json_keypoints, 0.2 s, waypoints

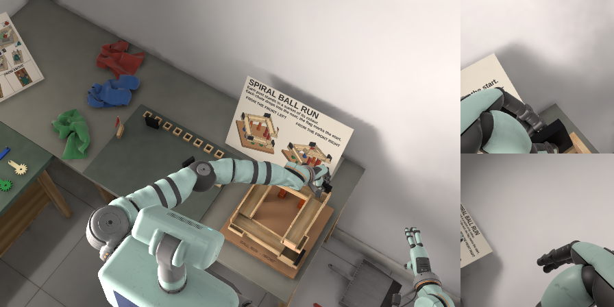R 457 -463 1133, 50 29 -82, 71 41 58, 81, tips 13 -10 103, 18 89 104, 3 90 105. L 623 -168 917, 4 -37 -93, -100 5 -6, 8, tips 14 -26 105, 18 -46 106, 4 -46 105. Base. Camera -203 -299 2501, 42 25 -87, 53 -85 1
{"right": {"points": [397.3, -497.5, 1230.9, 421.8, -483.3, 1103.9, 492.8, -442.2, 1162.1], "thumb": [12.6, -10.4, 103.3], "index": [17.8, 89.1, 104.3], "middle": [3.4, 89.5, 105.2]}, "left": {"points": [618.2, -124.3, 1028.6, 609.5, -167.5, 916.1, 637.1, -168.9, 917.9], "thumb": [13.9, -25.6, 104.7], "index": [18.4, -46.0, 105.5], "middle": [4.2, -45.7, 105.4]}, "base": [0.0, 0.0, 0.000]}

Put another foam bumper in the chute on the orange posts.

{"right": {"thumb": [12.6, -10.2, 103.3], "index": [17.8, 89.0, 104.3], "middle": [3.4, 89.4, 105.3]}, "left": {"points": [618.6, -124.4, 1030.5, 609.2, -167.5, 918.0, 638.1, -168.9, 919.9], "thumb": [13.9, -24.6, 104.7], "index": [18.5, -47.6, 105.5], "middle": [4.2, -47.2, 105.4]}, "base": [0.1, -0.1, 0.000]}
